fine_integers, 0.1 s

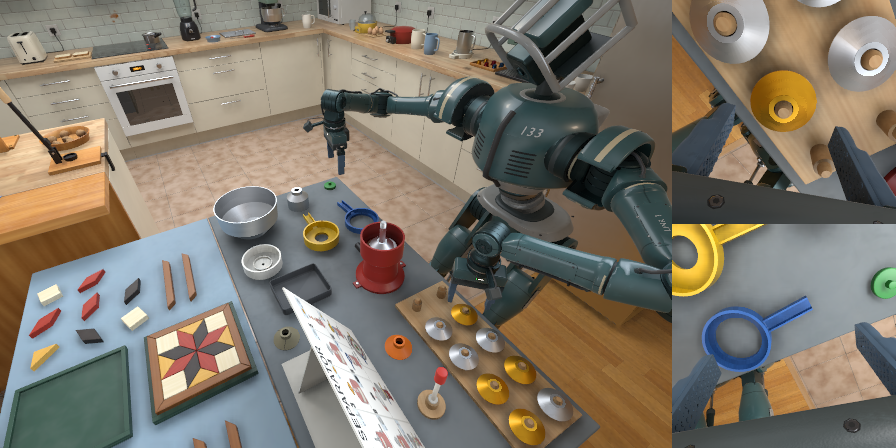R 400 -402 212, 1 0 -100, -20 -98 0, 110. L 344 185 86, 0 -1 -100, 71 -71 1, 77. Base. Camera 863 500 779, -35 -69 -64, -88 48 -4
40011,-40218,21173,31235,-3106,92,11000,34437,18495,8578,28909,12015,-14,7694,0,0,0

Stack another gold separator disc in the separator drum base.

40036,-40228,21174,31237,-3103,94,11000,34518,18553,7778,28918,12027,-6,7695,-21,2,1
